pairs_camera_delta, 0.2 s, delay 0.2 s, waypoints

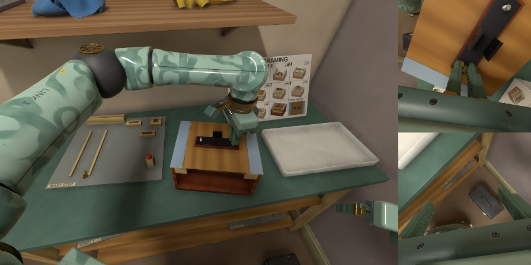R 412 206 423, 14 34 93, 94 25 -23, 110. L 103 19 516, 0 69 72, -23 -70 68, 11. Base. Head 20 46. Camera 550, 0 -69 -72

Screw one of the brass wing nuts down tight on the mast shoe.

R: position x=+0 y=+0 z=+0 rotation rx=-0.5 ry=+0.0 rz=+0.2 | L: position x=+2 y=+2 z=+2 rotation rx=+0.0 ry=+19.8 rz=+20.5 grip=-11 | base forward=+0 left=+0 turn_left=+0.0 | head pan=-0.3 tilt=+0.0
